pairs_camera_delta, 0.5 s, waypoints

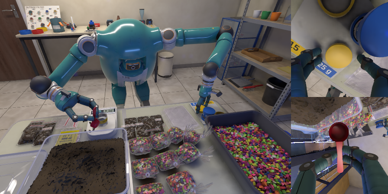R -194 68 563, 87 49 -9, 40 -59 70, 8, tips 0 -13 144, 12 13 147, -12 13 146. L 324 59 884, 1 83 55, -64 43 -64, 78, tips 0 48 145, 12 -47 147, -12 -47 146. Base. Camera 576, -1 -83 -56

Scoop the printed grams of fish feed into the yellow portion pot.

R: position x=+52 y=+97 z=-88 rotation rx=+0.1 ry=-5.8 rz=+6.7 grip=-8 thumb thumb_x=+0 thumb_y=+22 thumb_z=-12 index index_x=+0 index_y=-18 index_z=-8 middle middle_x=+0 middle_y=-21 middle_z=-10 | L: position x=+0 y=+2 z=+2 rotation rx=-0.1 ry=+0.0 rz=+0.0 grip=+1 thumb thumb_x=+0 thumb_y=+0 thumb_z=+0 index index_x=+0 index_y=+0 index_z=+0 middle middle_x=+0 middle_y=+0 middle_z=+0 | base forward=+0 left=+0 turn_left=+0.0
